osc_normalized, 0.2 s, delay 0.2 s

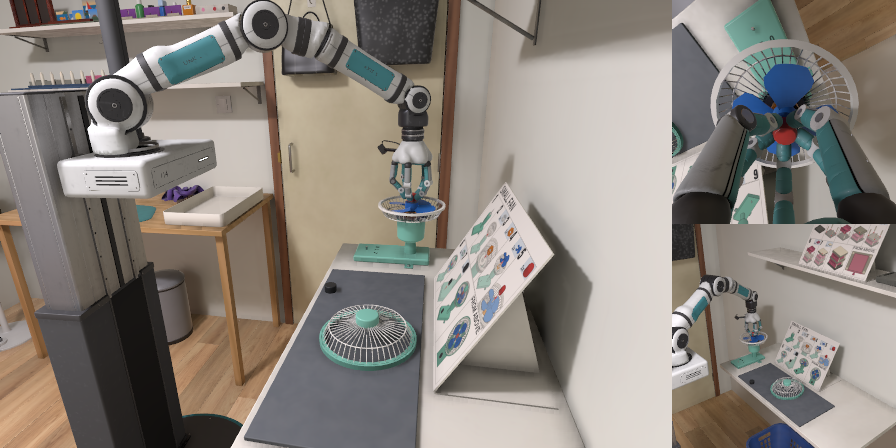R 695 280 1093, 0 0 -100, 100 9 0, 20, tips 0 -16 145, 17 -6 146, 11 16 146, -11 15 146, -17 -5 146. Base. Camera 683 -852 1405, -17 93 -33, 99 16 -3

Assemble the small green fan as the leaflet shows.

[-0.001, 0.004, 0.000, 0.000, 0.000, -0.617, 0.93, 0.000, 0.000, 0.000, 0.000, 0.000, 0.000, 0.000, 0.000, 0.000, 0.000, 0.000, 0.000, 0.000, 0.000, 0.000, 0.000, 0.000, 0.000]
